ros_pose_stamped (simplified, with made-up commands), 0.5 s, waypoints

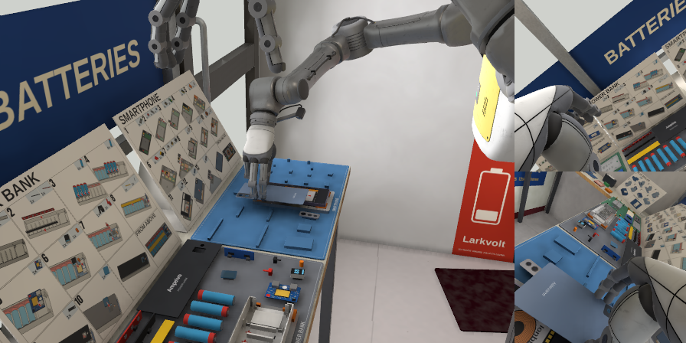R 580 -8 914, -1 1 -100, -1 100 1, 59, tips 13 14 134, 26 88 135, 7 91 136, -11 45 62. L 483 506 1346, 0 0 -100, -100 0 0, 104, tips 9 10 133, 25 -112 135, 6 -113 135, -11 -113 131. Base. Camera 299 1017 1464, 25 -87 -43, -96 -27 -1
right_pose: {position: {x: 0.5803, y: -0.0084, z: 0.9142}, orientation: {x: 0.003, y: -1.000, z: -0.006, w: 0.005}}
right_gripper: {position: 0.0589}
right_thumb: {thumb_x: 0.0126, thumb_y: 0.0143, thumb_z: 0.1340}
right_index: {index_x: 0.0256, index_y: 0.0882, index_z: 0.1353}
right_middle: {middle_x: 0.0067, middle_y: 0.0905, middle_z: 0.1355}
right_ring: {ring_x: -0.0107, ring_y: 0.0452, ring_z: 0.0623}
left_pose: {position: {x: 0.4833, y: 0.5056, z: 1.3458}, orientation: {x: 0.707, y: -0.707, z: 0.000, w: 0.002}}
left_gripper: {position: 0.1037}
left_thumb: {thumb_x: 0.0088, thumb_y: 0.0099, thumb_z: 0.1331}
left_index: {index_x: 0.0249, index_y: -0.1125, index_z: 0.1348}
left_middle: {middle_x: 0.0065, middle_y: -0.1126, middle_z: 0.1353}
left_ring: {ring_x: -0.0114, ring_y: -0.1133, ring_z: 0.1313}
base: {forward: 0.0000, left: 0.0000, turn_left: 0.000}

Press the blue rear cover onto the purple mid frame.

right_pose: {position: {x: 0.5373, y: -0.0583, z: 0.9088}, orientation: {x: -0.001, y: -1.000, z: -0.005, w: 0.012}}
right_gripper: {position: 0.0440}
right_thumb: {thumb_x: 0.0125, thumb_y: 0.0199, thumb_z: 0.1336}
right_index: {index_x: 0.0255, index_y: 0.0865, index_z: 0.1353}
right_middle: {middle_x: 0.0066, middle_y: 0.0877, middle_z: 0.1353}
right_ring: {ring_x: -0.0106, ring_y: 0.0444, ring_z: 0.0627}
left_pose: {position: {x: 0.4831, y: 0.5054, z: 1.3459}, orientation: {x: 0.707, y: -0.707, z: 0.000, w: 0.002}}
base: {forward: 0.0000, left: 0.0002, turn_left: 0.000}
